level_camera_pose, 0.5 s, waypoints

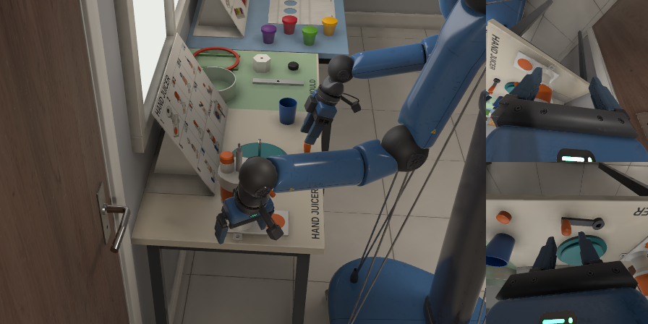R 194 1134 1542, -34 94 -5, 14 0 -99, 44. L 2 1041 1061, -15 94 31, -90 0 -44, 92. Base. Camera 1984, 0 63 78, 100 -1 0
R549783635466594495514500401044 L500760515485594531410500456092 B500500500

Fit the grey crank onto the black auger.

R549792635466594495514500401044 L501760515485594530410500456092
